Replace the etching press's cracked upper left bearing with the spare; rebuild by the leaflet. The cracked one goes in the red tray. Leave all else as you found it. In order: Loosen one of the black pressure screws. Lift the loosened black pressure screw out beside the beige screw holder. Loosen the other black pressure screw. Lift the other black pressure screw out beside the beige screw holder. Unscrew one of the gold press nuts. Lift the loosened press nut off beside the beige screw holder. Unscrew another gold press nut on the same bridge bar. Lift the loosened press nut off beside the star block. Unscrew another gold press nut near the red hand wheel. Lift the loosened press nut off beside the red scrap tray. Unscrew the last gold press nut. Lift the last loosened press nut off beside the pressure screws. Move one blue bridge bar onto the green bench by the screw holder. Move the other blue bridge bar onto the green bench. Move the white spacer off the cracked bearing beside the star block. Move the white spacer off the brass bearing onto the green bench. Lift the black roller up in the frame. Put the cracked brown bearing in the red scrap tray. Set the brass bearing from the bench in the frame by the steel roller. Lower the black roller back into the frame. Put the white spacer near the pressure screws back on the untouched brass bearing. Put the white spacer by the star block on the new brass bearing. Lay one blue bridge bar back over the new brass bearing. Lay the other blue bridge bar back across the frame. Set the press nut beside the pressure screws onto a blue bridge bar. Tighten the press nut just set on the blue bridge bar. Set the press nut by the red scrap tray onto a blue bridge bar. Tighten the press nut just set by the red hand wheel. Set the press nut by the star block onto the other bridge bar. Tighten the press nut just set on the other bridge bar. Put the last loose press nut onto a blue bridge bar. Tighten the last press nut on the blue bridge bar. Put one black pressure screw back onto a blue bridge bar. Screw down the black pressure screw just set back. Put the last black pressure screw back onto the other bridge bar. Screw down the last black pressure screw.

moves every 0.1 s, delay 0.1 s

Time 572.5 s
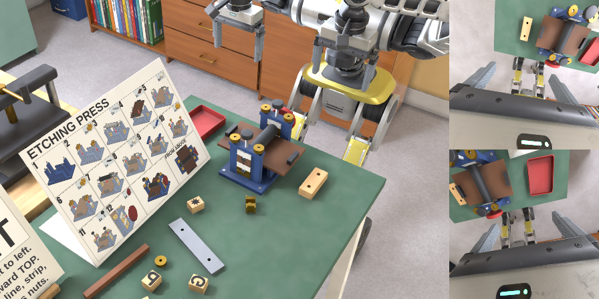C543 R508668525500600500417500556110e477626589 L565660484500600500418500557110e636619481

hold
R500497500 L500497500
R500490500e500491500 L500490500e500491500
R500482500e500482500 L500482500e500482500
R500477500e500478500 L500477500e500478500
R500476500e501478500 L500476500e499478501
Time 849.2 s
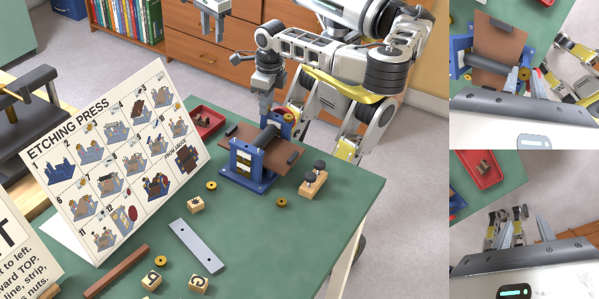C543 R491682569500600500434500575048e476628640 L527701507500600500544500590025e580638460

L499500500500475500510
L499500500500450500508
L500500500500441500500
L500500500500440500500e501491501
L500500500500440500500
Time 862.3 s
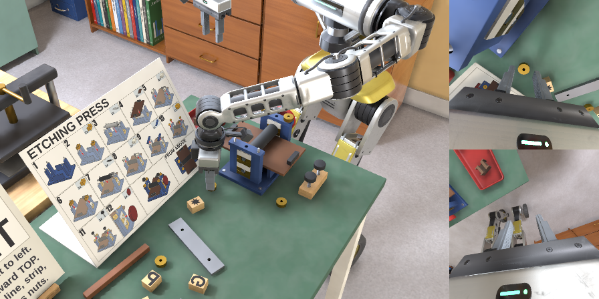C543 R490682569500600500434500575048e476628640 L492724464500600500493500400038e561650472

L500508501
L500515501
L500515501
L500509500
L500504499
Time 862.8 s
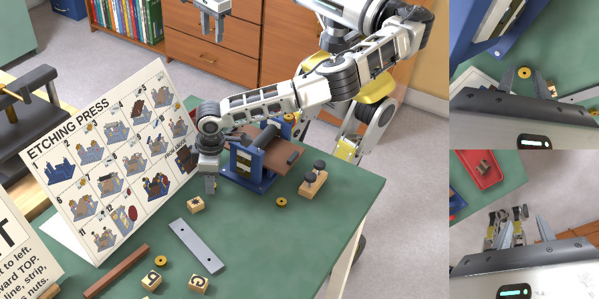C543 R490682569500600500434500575048e476628640 L491729464500600500493500400038e560653473

L500502499500500499462
L500501500
hold
hold
L500500500
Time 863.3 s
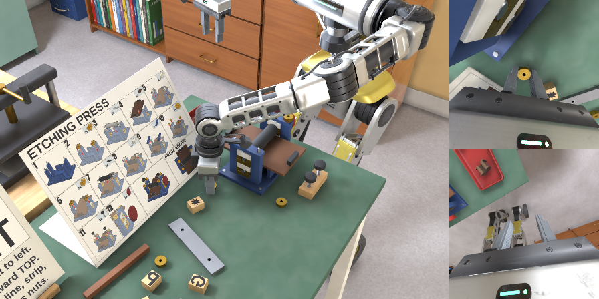C543 R490682569500600500434500575048e476628640 L492729464501600500493500400024e560654474

L500496500
L500489500500497500500
L501477501500483501500
L503466503500467500500
L506460505500456500500
L508459508501451500500e511466494
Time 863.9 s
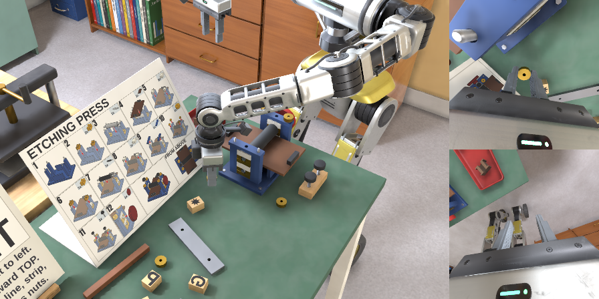C543 R490682569500600500434500575048e476628640 L493716465500600500535500406024e563645471

L511463509501448500500e511467495
L512467511500447499500
L514472513500448499500
L514476514501448500500
L514482513501448500500
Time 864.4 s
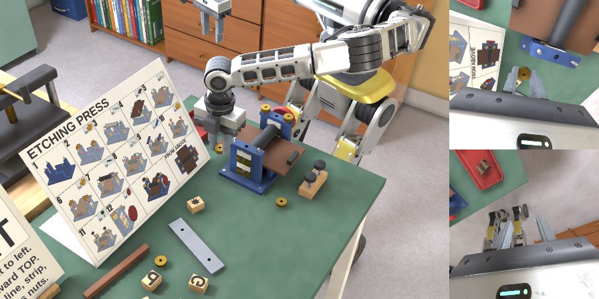C543 R490682569500600500434500575048e476628640 L499700471500600500594500467024e570629468

L514486513500448499500
L512491512500448499500
L510496510500448500500
L507501507501448500500
L505505504501451500500e500489506
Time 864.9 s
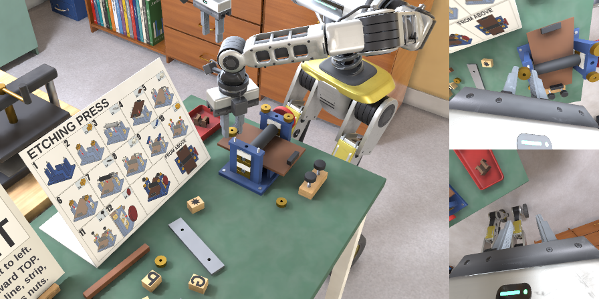C543 R490682569500600500434500575048e476628640 L505694477500600500580500560024e575620469

L502506502500469500500e498493505
L500504501
L500502500
hold
hold
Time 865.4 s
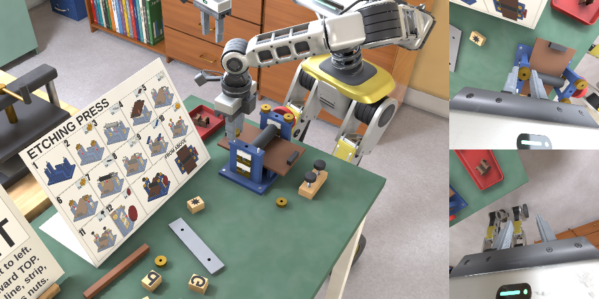C543 R490682569500600500434500575048e476628640 L506697478500600500553500585024e574618470

hold
L500502500
L500504500
L500505500
L500505500
L501507500
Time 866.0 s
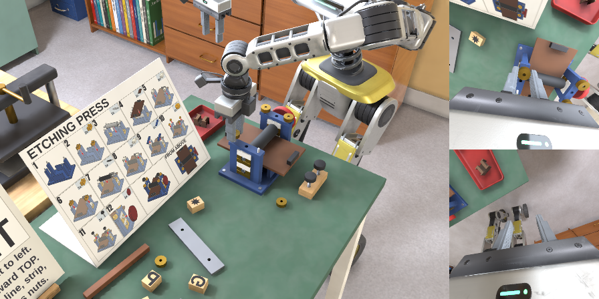C543 R490682569500600500434500575048e476628640 L506698478500600500553500585024e574619470

L500508500
L500505500
hold
hold
L499502501500524500500
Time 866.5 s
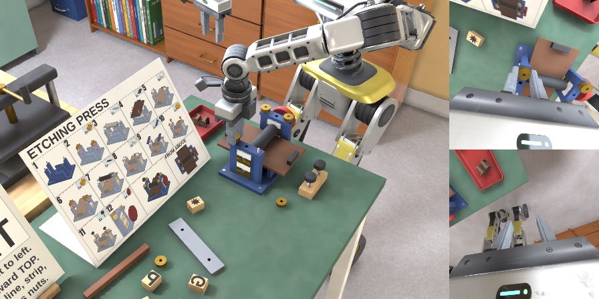C543 R491682569500600500434500575048e476628640 L506700478500600500553500585024e574620470

L499502501500548500500
L499502501500558500500
L499502501500559500500
L500502501500559500500
L500502501500559500500
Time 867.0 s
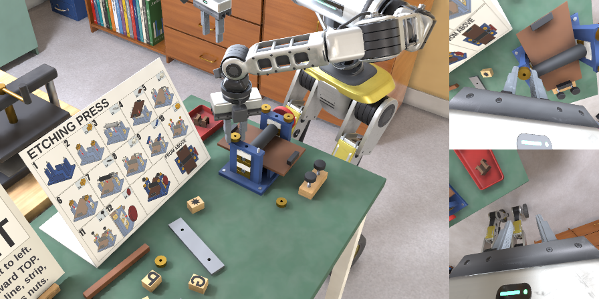C543 R491682569500600500434500575048e476628640 L506700478500600500600500490024e575625467

L500502501500559500500
L500502501500560500500e500508497
L500502501500560500500
L500502501500559500500
L500502501500559500500
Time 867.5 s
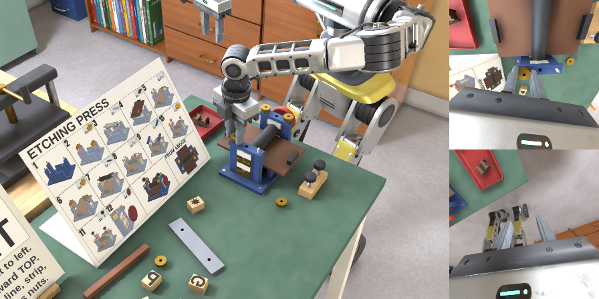C543 R490682569500600500434500575048e476628640 L506700478500600500546500411024e576630464

L500502501500559500500
L500502501500559500500e500506498
L500502500500559500500
L500502500500560500500
L500502500500560500500
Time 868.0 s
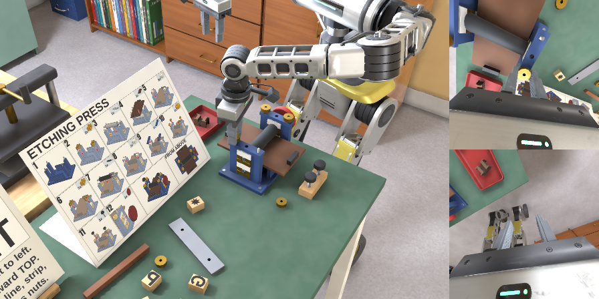C543 R490682569500600500434500575048e476628640 L506700478500600500442500418024e576634463

L500502500500559500500
L500502500500559500500e500504499
L500502500500559500500
L500502500500559500500
L500502500500559500500
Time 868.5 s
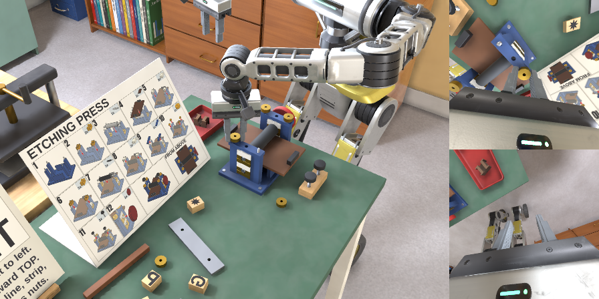C543 R491682569500600500434500575048e476628640 L506700478500600500401500514024e576637462

L500502500500559500500
L500502500500559500500
L499502500500559500500e499503500
L499502500500559500500
L499502500500555501500
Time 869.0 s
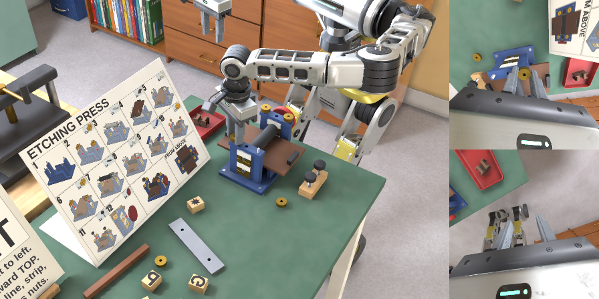C543 R491682569500600500434500575048e476628640 L506700478500600500477500597024e576639462

L499502500500535500500
L499502500500513500500
hold
hold
L499501500500476500510
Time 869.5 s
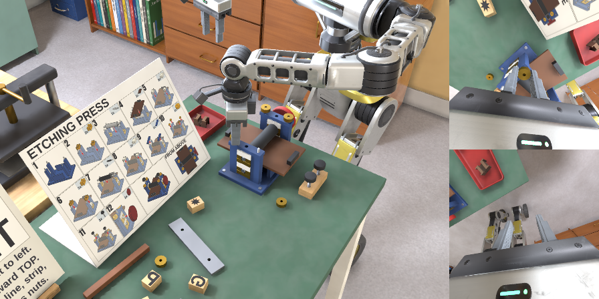C543 R491682569500600500434500575048e476628640 L506700478500600500497500600024e576640462

L499501500500451500508
L499499500500441501500e500493501
L500499500500440501500
L501500500500440500500
L500500500500441500500
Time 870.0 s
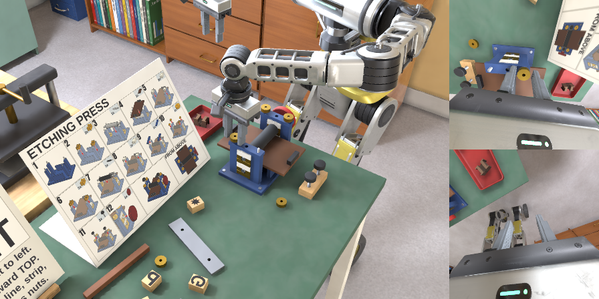C543 R490682569500600500434500575048e476628640 L506700478500600500408500539032e576638462

L500500500500441500500
L500500500500440500500e500492502
L500500500500440500500
L500499500500441500500
L500500500500441500500
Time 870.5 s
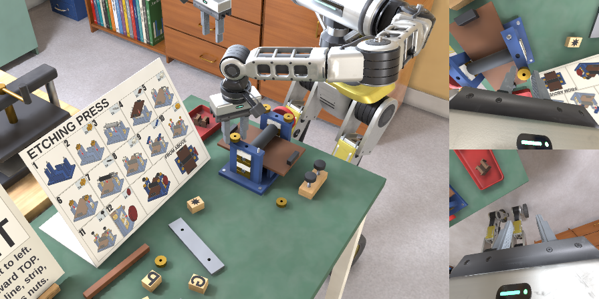C543 R490682569500600500434500575048e476628640 L506700478500600500424500435032e576635463

L500500500500440500500
L500500500500440501500e500492502
L500500500500441501500
L500500500500441500500
L500500500500440500500
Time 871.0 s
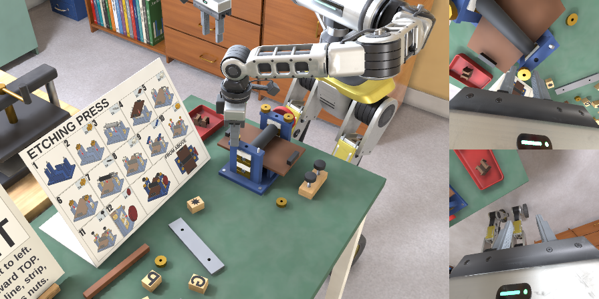C543 R490682569500600500434500575048e476628640 L506700478500600500515500401032e576631464

L500500500500440500500
L500500500500441500500e498491504
L500500500500441500500
L500500500500440500500
L500500500500440500500e498489506
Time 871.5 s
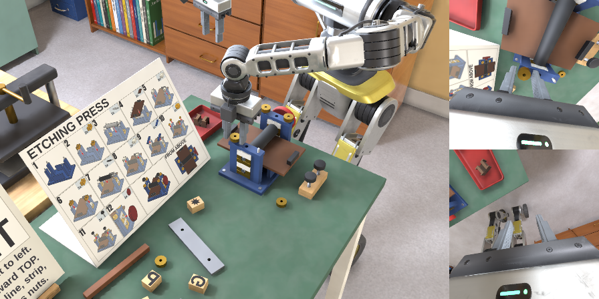C543 R490682569500600500434500575048e476628640 L506700478500600500598500481032e575627466

L500500500500441500500
L500499500500441500500
L500500500500448500468
L500500500500490500500
L500500500500535500500
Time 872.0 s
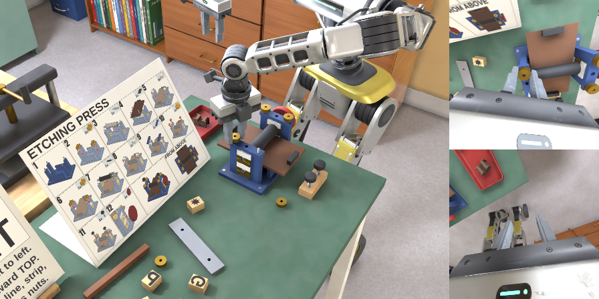C543 R490682569500600500434500575048e476628640 L506700478500600499587500549024e574623468

L500500500500555500500
L500500500500559500500
L500500500500560500500
L500500500500559500500e501508496
L500500500500559500500
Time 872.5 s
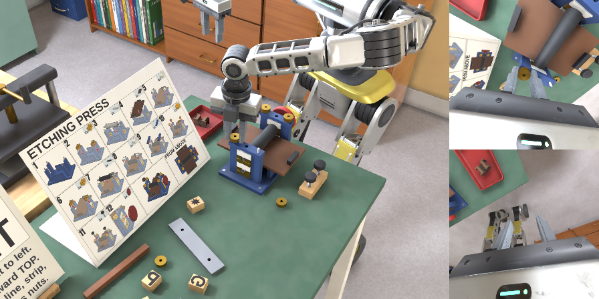C543 R490682569500600500434500575048e476628640 L506700478500600500584500446024e575628465

L499500500500559500500
L499500500500560500500
L499500500500560500500e501505498
L499500500500559500500
L499500500500559500500
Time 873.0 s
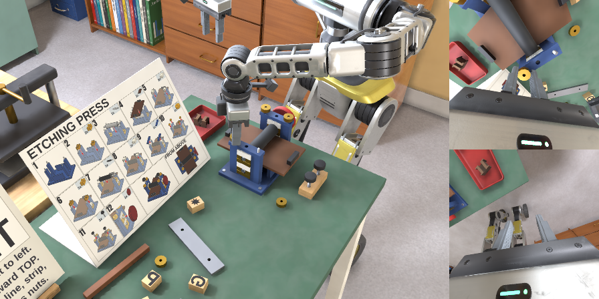C543 R491682569500600500434500575048e476628640 L506700478500600500489500401024e576632463

L499500500500559500500
L499500501500559500500
L499500501500560500500
L499500501500560500500e501504499
L500500501500559500500
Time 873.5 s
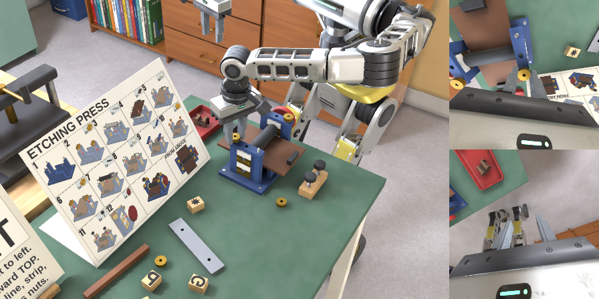C543 R491682569500600500434500575048e476628640 L506700478500600500406500466024e576636462

L500500501500559500500
L500500501500560500500
L500500501500560500500e501503499
L500500501500559500500
L500500501500559500500
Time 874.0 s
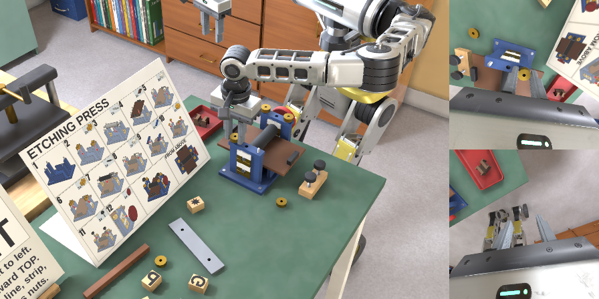C543 R490682569500600500434500575048e476628640 L506700478500600500428500570024e576638462

L500500501500560500500
L500500501500556500500
L500500501500534500500
L500500500500512500500
hold
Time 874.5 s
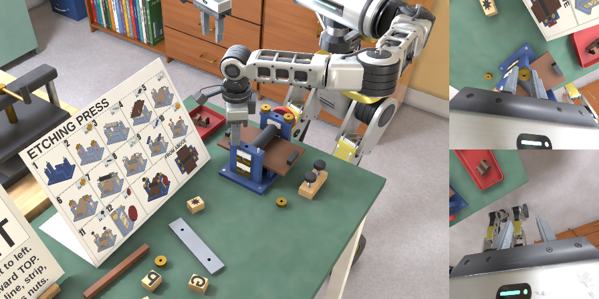C543 R490682569500600500434500575048e476628640 L506701478500600500495500600024e576640461

hold
L500500500500475500510e500495501
L500500500500450500508
L500500500501441500500
L500500500501441500500
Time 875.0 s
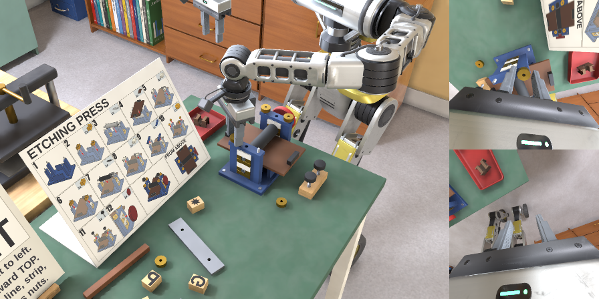C543 R490682569500600500434500575048e476628640 L506701478500600500433500574032e576639462

L500500500500440500500
L500500500500440500500e501493501
L500500500500441500500
L500500500500441500500
L500500500500440500500
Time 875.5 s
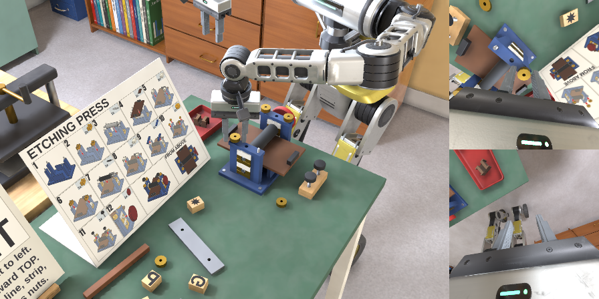C543 R490682569500600500434500575048e476628640 L506701478500600500402500483032e576636462

L500500500500440500500
L500500500500440500500e500492502
L500500500500441500500
L500500500500441500500
L500500500500440500500
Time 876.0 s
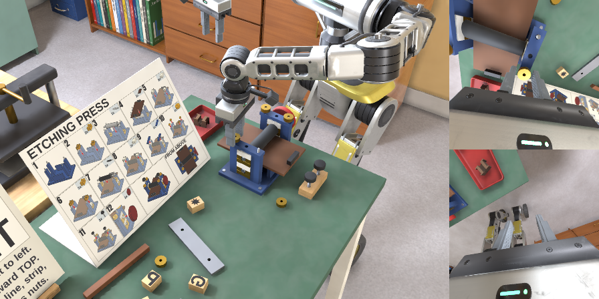C543 R490682569500600500434500575048e476628640 L506701478500600500473500404032e576633463

L500500500500440500500e499492503
L500500500500441500500
L500499500500441500500
L500500500500440500500
L500500500500440500500e498490505
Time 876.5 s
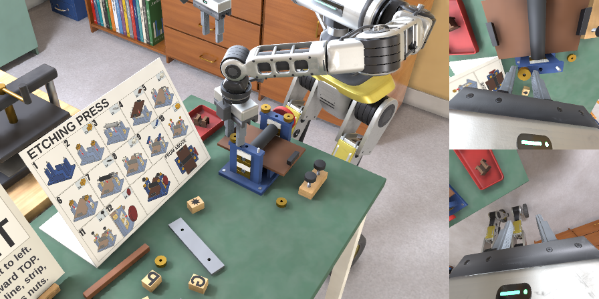C543 R490682569500600500434500575048e476628640 L506701478500600500575500434032e575629465

L500500500500441500500
L500499501500441500500
L500500501500440500500
L500500500500440500500
L500500500500449500467
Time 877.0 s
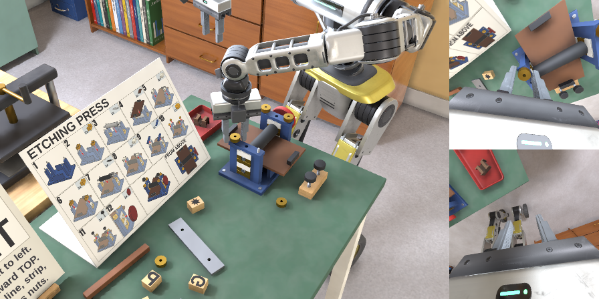C543 R490682569500600500434500575048e476628640 L506701478500600500592500539032e574624467

L500500500500491500500
L500500500500535500500
L500500499500555500500e501507496
L500500499500559500500
L500500499500560500500
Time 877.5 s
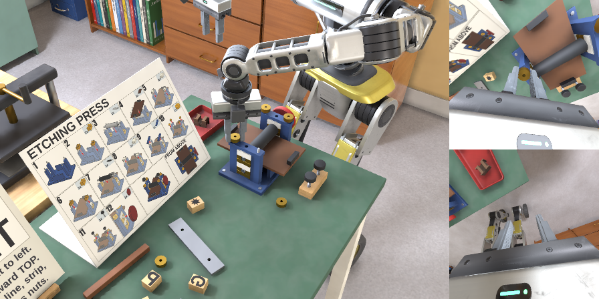C543 R491682569500600500434500575048e476628640 L506701478500600500600500490023e575626466

L500500499500560500500
L499500499500559500500
L499500499500559500500
L499500500500560500500e500506498
L499500500500560500500
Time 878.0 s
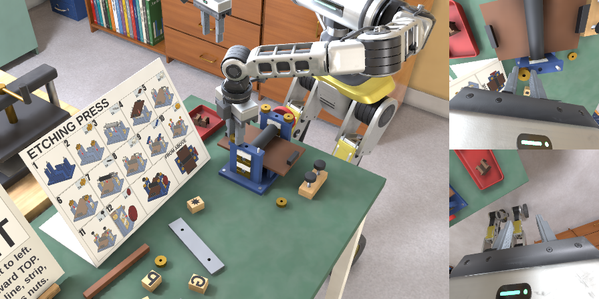C543 R491682569500600500434500575048e476628640 L506701478500600500534500406023e576631464

L499500500500560500500
L499500500500559500500
L499500500500559500500
L499500501500560500500e500504499
L499500501500560500500
